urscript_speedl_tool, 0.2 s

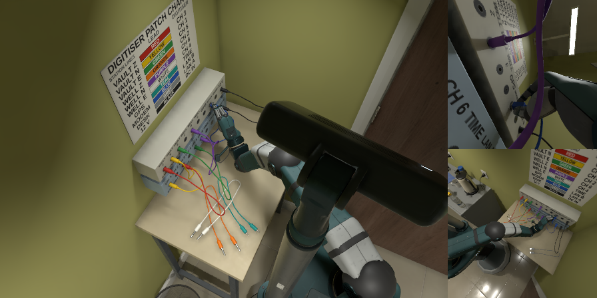R -73 915 827, -44 -7 89, -3 -100 -9, 1, tips 13 35 124, 16 57 125, 7 45 63. Base. Camera 2004, -3 82 57, 100 4 0

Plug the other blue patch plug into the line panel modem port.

speedl(in_tool([-0.020, 0.004, -0.023, 0.00, 0.00, 0.00]), a=5)
rq_move(255)
set_thumb([-0.007, -0.041, 0.023])
set_index([-0.010, 0.026, 0.019])
set_middle([0.000, 0.000, 0.000])
set_base([0.000, 0.000, 0.01])
